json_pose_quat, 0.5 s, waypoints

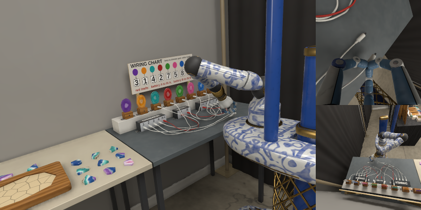R 376 -183 865, -8 -56 -83, -92 -28 28, 1, tips 0 -9 132, 6 3 130, -7 7 133. Base. Camera -491 943 1347, 81 -52 -26, -56 -82 -11
{"arm": {"position": [0.376, -0.183, 0.865], "rotation": [0.265, 0.789, -0.540, 0.128], "gripper": 0.001, "thumb": [0.000, -0.009, 0.132], "index": [0.006, 0.003, 0.130], "middle": [-0.007, 0.007, 0.133]}, "base": [0.000, 0.000, 0.000]}

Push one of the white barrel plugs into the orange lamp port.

{"arm": {"position": [0.425, -0.106, 0.934], "rotation": [0.249, 0.856, -0.412, 0.187], "gripper": 0.000, "thumb": [0.000, 0.003, 0.124], "index": [-0.006, -0.003, 0.121], "middle": [0.008, -0.004, 0.119]}}
